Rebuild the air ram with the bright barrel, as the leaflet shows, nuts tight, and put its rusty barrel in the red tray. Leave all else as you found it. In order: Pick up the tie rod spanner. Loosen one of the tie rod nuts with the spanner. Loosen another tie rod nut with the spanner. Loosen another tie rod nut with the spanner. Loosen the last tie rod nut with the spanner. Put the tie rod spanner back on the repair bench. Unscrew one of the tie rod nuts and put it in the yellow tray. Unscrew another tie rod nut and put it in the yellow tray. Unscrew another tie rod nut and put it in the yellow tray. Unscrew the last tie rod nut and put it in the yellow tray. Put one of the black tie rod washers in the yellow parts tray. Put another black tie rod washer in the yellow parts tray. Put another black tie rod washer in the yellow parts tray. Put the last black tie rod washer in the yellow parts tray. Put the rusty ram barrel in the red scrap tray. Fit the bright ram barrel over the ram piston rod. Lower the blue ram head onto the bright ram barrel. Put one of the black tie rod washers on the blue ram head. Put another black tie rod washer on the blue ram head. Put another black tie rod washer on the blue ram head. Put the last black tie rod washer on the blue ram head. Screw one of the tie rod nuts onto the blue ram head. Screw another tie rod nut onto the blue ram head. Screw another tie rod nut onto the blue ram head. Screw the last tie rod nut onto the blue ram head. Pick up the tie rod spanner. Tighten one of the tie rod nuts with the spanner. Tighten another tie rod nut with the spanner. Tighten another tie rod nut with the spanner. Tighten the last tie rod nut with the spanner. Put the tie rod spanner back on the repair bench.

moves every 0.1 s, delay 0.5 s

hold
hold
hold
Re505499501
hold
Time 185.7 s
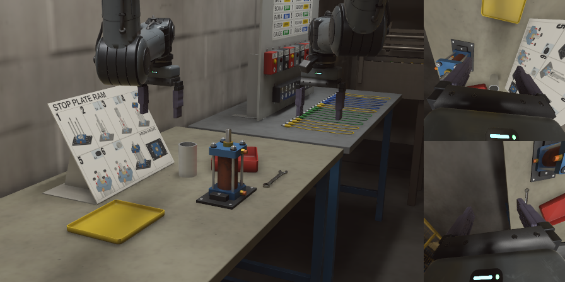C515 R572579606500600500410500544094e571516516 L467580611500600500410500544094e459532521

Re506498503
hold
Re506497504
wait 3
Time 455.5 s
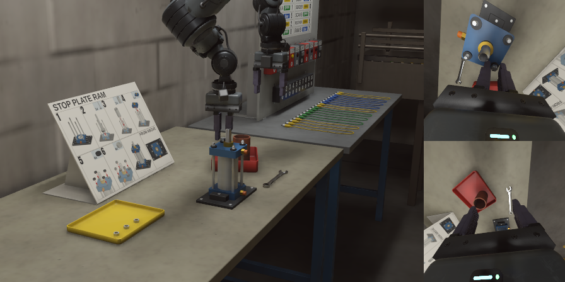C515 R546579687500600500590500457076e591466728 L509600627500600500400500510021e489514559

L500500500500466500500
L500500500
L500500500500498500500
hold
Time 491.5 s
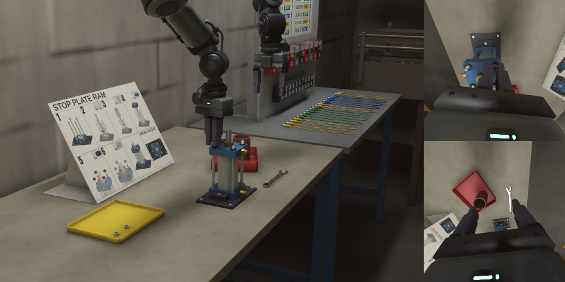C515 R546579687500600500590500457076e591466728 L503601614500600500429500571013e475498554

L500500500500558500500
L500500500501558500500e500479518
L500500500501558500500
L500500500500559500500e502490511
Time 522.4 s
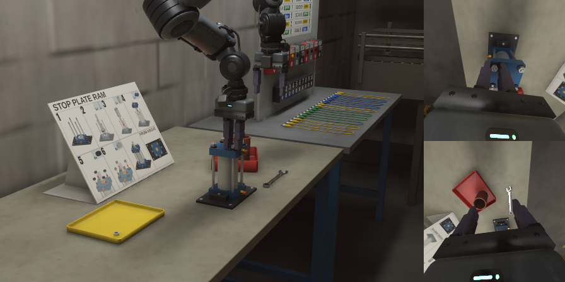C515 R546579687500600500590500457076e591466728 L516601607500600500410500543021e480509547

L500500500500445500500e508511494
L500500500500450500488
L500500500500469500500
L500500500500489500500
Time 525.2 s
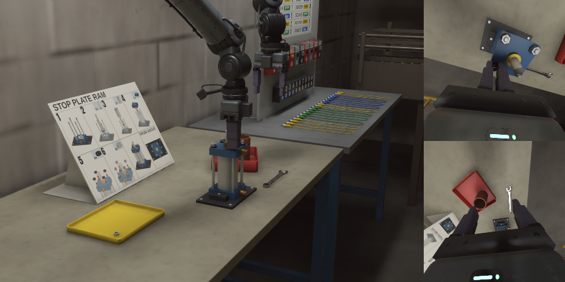C515 R546579687500600500590500457076e591466728 L516601607500600499541501591013e473488565

L500500501500559500500e500498501
L500500501500559500500e500501499
L500500501500558499500e499502497
L500500501500558499500e500500500
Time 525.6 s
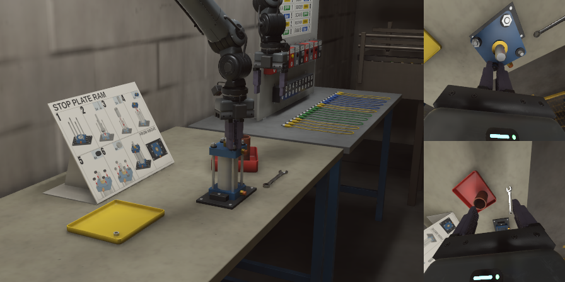C515 R546579687500600500590500457076e591466728 L516601607500600499597500526013e474482571

L500500501500559500500e501498503
L500500501500559500500
L500500501500558500500
L500500501500554500510
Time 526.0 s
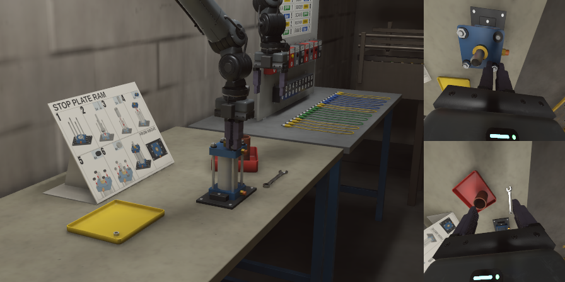C515 R546579687500600500590500457076e591466728 L516601607500600500580500440013e474482571

L500500500500534500508
hold
hold
hold
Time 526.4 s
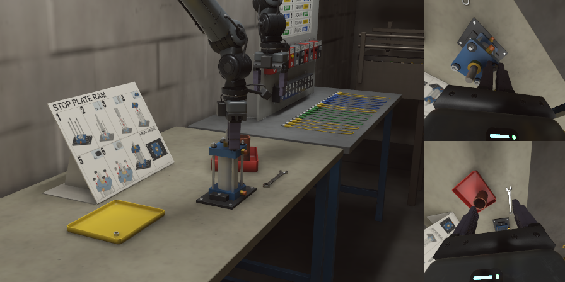C515 R546579687500600500590500457076e591466728 L516601607500600500503500400013e474480573

L500500500500500500500
hold
hold
L500500500500475500500
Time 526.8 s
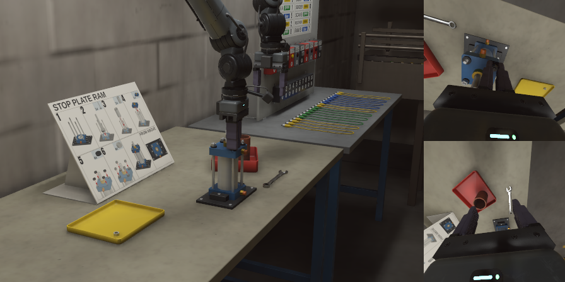C515 R546579687500600500590500457076e591466728 L516601607500600500463500407014e476474579

L501500500500450500500e490527470
L501500500500442500500e490541457
L499501499500442500500
L499501499500442500500
L500500501500442501500
L500500500500441501500
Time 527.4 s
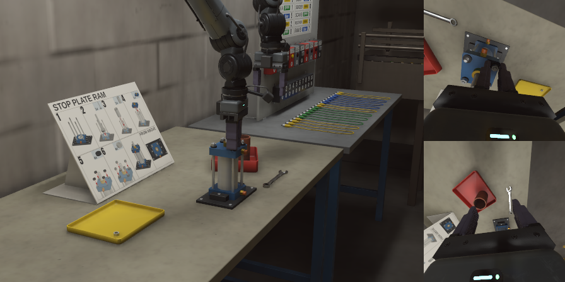C515 R546579687500600500590500457076e591466728 L516601608500600500477500403021e476476577

L500500500500441500500
L500500500500442500500
L500500500500442500500e506515488
L500500500500442500500
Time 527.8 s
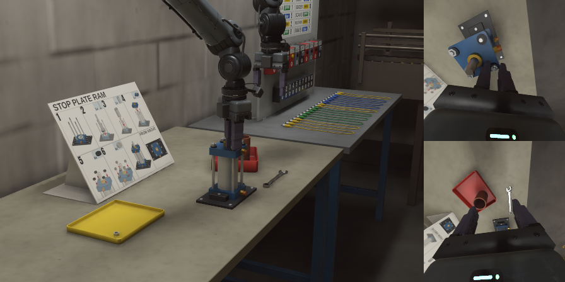C515 R546579687500600500590500457076e591466728 L516601607501600500562500421021e473490562

L500500500500442501500
L501501500500441501500
L500501501500441500500
L500500500500442500500
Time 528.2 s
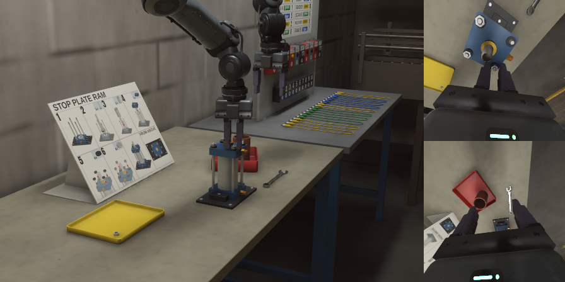C515 R546579687500600500590500457076e591466728 L516601607500600500600500500021e475499555

L500500500500442500500
L500500500500442500500e504505497
L500500500500441500500e500500501
L499500501500442501500e500500502
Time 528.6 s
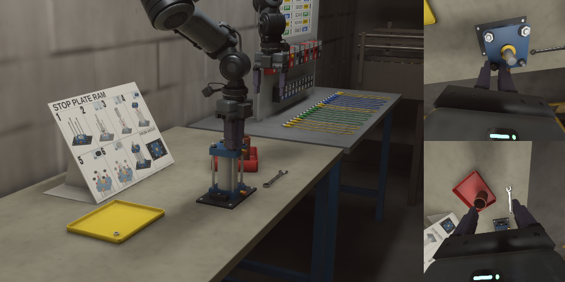C515 R546579687500600500590500457076e591466728 L516601607500600500562500578021e479506549

L501500499499442500500e501501501
L501500500500441500500e499498502
L500500500500441500500e500499500
L500500500500442500500e501501499
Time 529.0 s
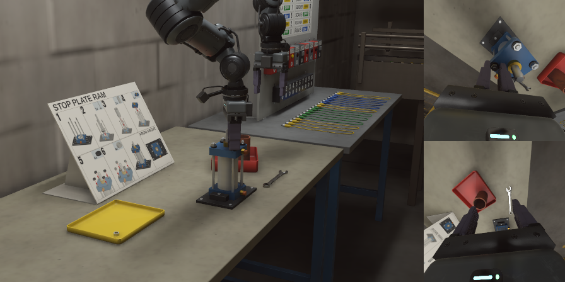C515 R546579687500600500590500457076e591466728 L516601607501600500478500598021e482511545

L500500500500442500500e499499501
L500500500500442500500e501502499
L500500501500441500500
L500500500500441500500
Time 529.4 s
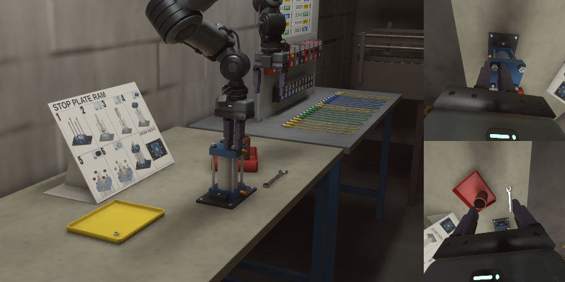C515 R546579687500600500590500457076e591466728 L516601607500600500410500543021e482511546

L500500500500446500488
L500500500500467500500
L500500499500489500500e500500499
L499500500
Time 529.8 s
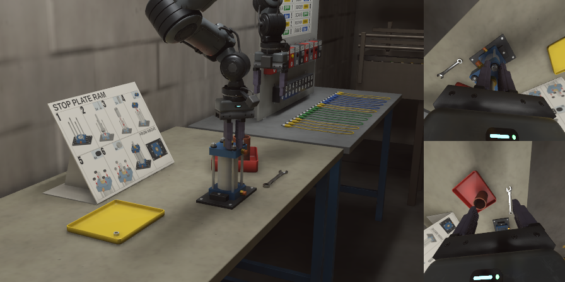C515 R546579687500600500590500457076e591466728 L516601608500600500410500457021e482512545

L499500500500504500500
L499500501500524500500
L500500501500545500496e486484511
L500500501500555500500e481477515
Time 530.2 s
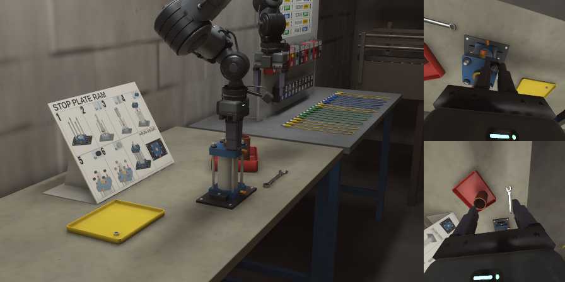C515 R546579687500600500590500457076e591466728 L517601607500600500462500407014e487517542

L500500501500557500500
L500500501500557500500e489482512
L500500501501556500500
L500500501501556500500
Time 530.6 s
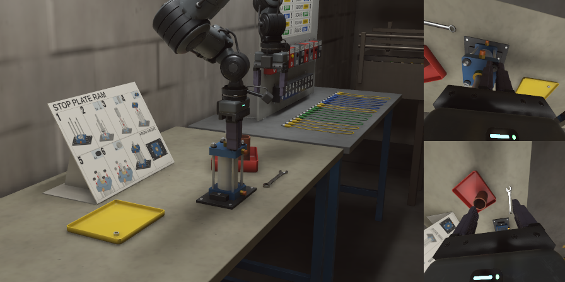C515 R546579687500600500590500457076e591466728 L516601607500600500450500414013e486516543

L500500501500556500500e492484515
L500500501500556500500
L501500501500556500500
L501500501501557500500
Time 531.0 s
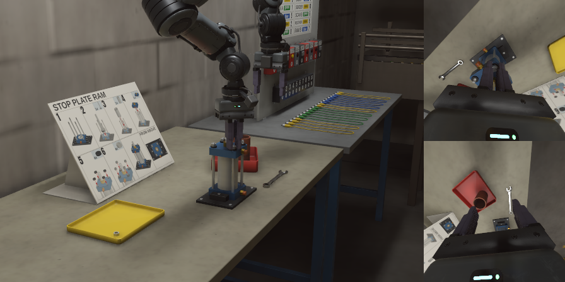C515 R546579687500600500590500457076e591466728 L516601607500600499402500481013e479507549

L501500501501556500500
L501500501500556500500
L501500500500556500500
L501500500500556500500
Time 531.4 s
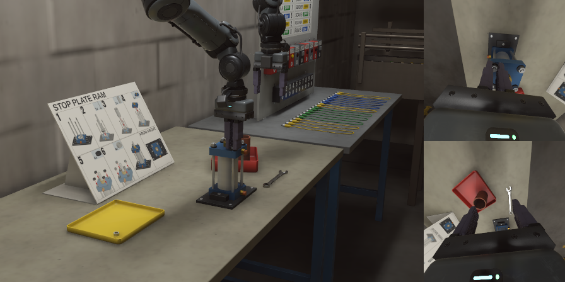C515 R546579687500600500590500457076e591466728 L516601607500600500422501562013e476500554

L501500500500556500500
L501500500500556500500e500492508
L501500500500556500500e500497502
L501500500500557499500e500497502
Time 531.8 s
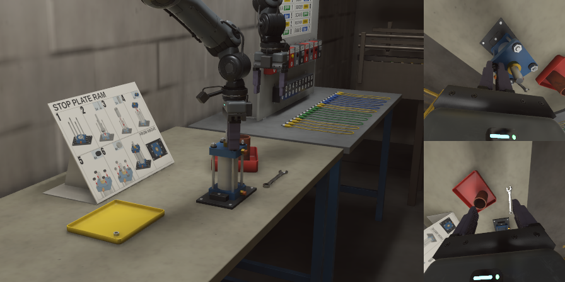C515 R546579687500600500590500457076e591466728 L516601607500600500497500600013e474493560

L501500499500557499500e499498500
L500500499500556500500e499502497
L500500499500556500500e500501499
L500500499500556500500e500498501
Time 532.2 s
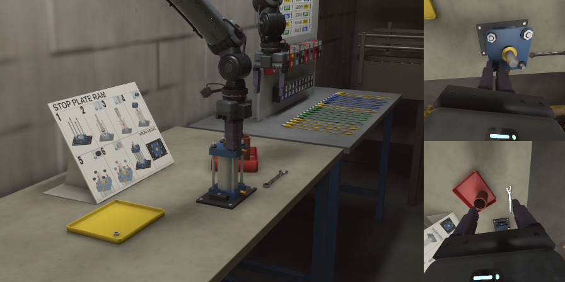C515 R546579687500600500590500457076e591466728 L516601608500600500574500568013e473487566

L500500499500556500500e500500500
L500500499500556500500e500502498
L500500500499556500500e500497503
L500500500499556500500
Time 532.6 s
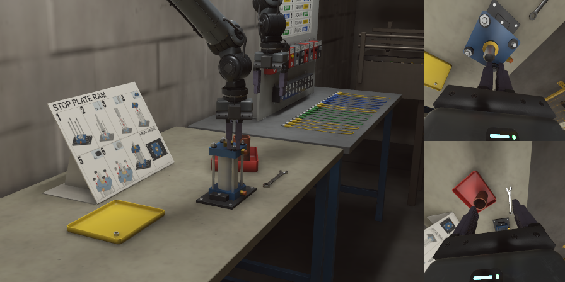C515 R546579687500600500590500457076e591466728 L516601608500600500599500487013e473487566

L499500500500554500500
L499500500500546500500
L499500500500537500500
L500500501500533500500e508481523
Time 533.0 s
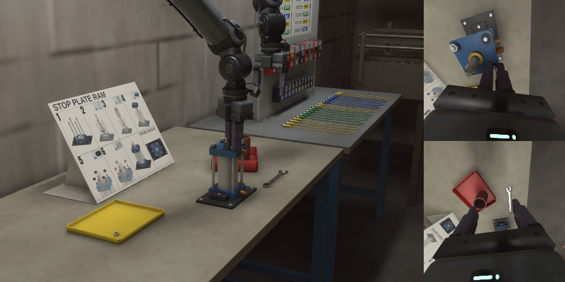C515 R546579687500600500590500457076e591466728 L516601608500600500555500417013e473487566

L500500501500525500510e513473532
L499500501500512501508
hold
hold
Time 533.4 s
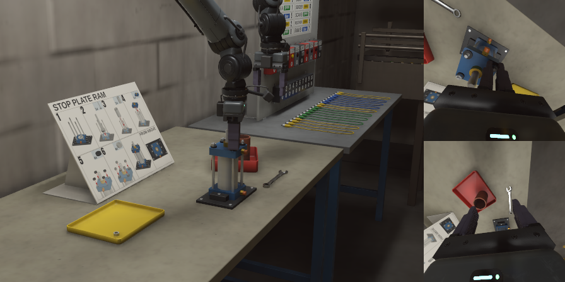C515 R546579687500600500590500457076e591466728 L517601607500600500479500402013e474480572

L500500500500500500500
L501500500
hold
hold
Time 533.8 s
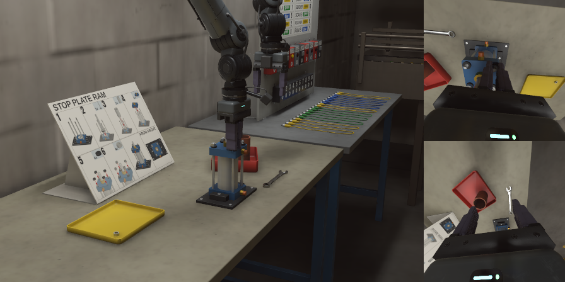C515 R546579687500600500590500457076e591466728 L516601607500600500446500416013e478472582

L500497500500485500500
L500493500500472500500
L500490499500477500500
L499489500500486500500
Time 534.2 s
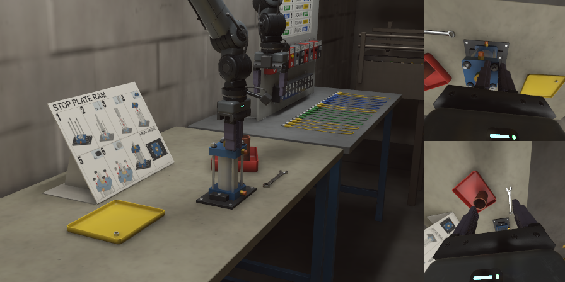C515 R546579687500600500590500457076e591466728 L516601607500600500446500416021e478472582

L496489497500489500500
L491490492500487500500
L481495484500477500500e482507464
L472501477500466500500e478522442
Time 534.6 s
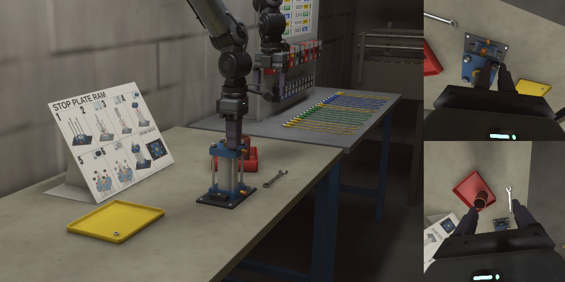C515 R546579687500600500590500457076e591466728 L516599607500600500469500405021e476473579

L465509470500458500500e482530429
L461514467500452500500e489525431
L460519466500450500500
L461523468500450500500
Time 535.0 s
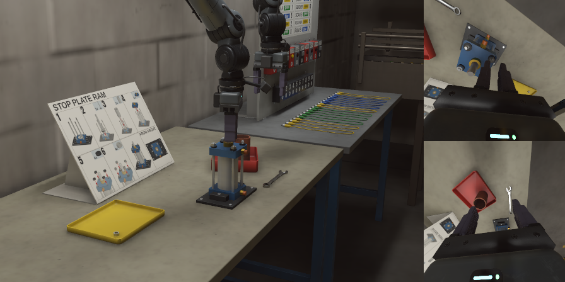C515 R546579687500600500590500457076e591466728 L513594605500600500490500400021e473471575

L462524469500449500500
L462524468500449501500
L462523468500450501500
L462523468500450500500
